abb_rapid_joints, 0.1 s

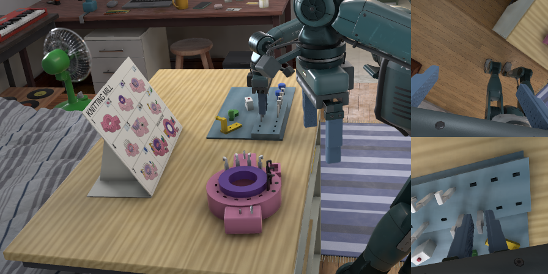R joints 70 96 -81 113 -93 78 -142, 332 -473 66, 3 -1 -100, 34 94 0, 18. L joints 151 56 -121 94 -57 110 -145, 387 331 388, 0 0 -100, 0 -100 0, 110. Torso joints 386. Base. Camera 608 1077 800, -5 -89 -46, -99 11 -10
T_ROB_R: MoveAbsJ [70.4,96.3,-80.9,113.2,-93.3,78.1,-142.5], vmax, fine, tool0;
T_ROB_R: g_MoveTo 18.1;
T_ROB_L: MoveAbsJ [151.3,55.8,-120.7,93.7,-56.6,110.2,-145.2], vmax, fine, tool0;
T_ROB_L: g_MoveTo 110.0;
Set_torso [386.2];
Set_base [0.0,0.0,0.0];

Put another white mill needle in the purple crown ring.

T_ROB_R: MoveAbsJ [69.3,95.9,-81.7,112.8,-94.0,76.3,-142.3], vmax, fine, tool0;
Set_base [-0.1,-0.1,0.0];
